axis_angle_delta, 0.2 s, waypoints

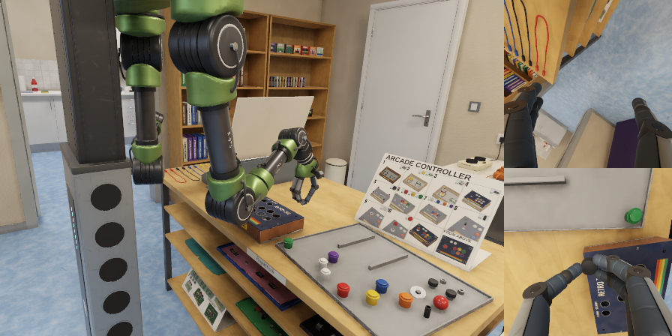R 535 -80 933, 0 -1 -100, -100 5 0, 14, tips 0 -16 144, 12 15 146, -12 15 146. L 165 595 941, 16 53 -83, -85 -36 -39, 126, tips 0 75 145, 12 -74 147, -12 -74 147. Base. Camera -236 -837 1366, 55 78 -29, 82 -57 4

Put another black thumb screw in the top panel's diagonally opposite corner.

right position: -0.8 2.2 -0.4; rotation: 0.15 0.02 0.99 2.9; gripper: 0.0; thumb: 0.0 1.0 -0.3; index: 0.0 -0.8 -0.3; middle: 0.0 -1.0 -0.4
left position: 0.0 0.0 0.0
base: 0.0 0.0 0.0
